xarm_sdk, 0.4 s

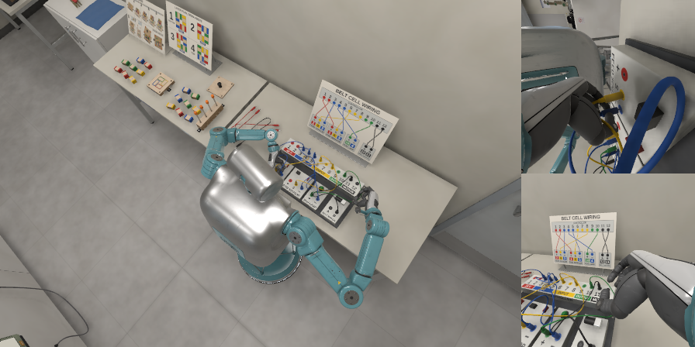R 376 -323 1061, 7 71 -70, 100 -9 0, 9, tips 17 30 106, 18 64 108, 7 44 75. L 314 65 879, 0 -77 -64, 100 0 0, 1, tips 17 -36 105, 19 -58 107, 6 -44 66. Base. Camera -136 -397 2387, 23 34 -91, 62 -77 -13
right.set_servo_cartesian([375.9, -323.0, 1061.4, -180.0, -45.3, 84.7])
right.set_gripper_position(77)
right.move_thumb(17.4, 29.9, 106.3)
right.move_index(17.7, 63.7, 107.7)
right.move_middle(6.6, 43.5, 74.5)
left.set_servo_cartesian([314.2, 65.3, 879.4, -179.6, 50.6, 90.5])
left.set_gripper_position(5)
left.move_thumb(17.1, -35.6, 105.2)
left.move_index(18.6, -57.9, 107.4)
left.move_middle(6.4, -44.4, 65.7)
base.move(0.0, 0.0, 0.0)

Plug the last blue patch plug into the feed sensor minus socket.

right.set_servo_cartesian([376.2, -323.0, 1061.6, -179.9, -45.3, 84.7])
right.set_gripper_position(76)
right.move_thumb(17.4, 29.8, 106.4)
right.move_middle(6.6, 43.6, 74.7)
left.set_servo_cartesian([314.0, 64.8, 880.6, -179.5, 51.2, 90.6])
left.set_gripper_position(79)
left.move_thumb(17.5, -29.7, 107.1)
left.move_index(17.5, -63.0, 108.0)
left.move_middle(6.4, -43.7, 74.2)
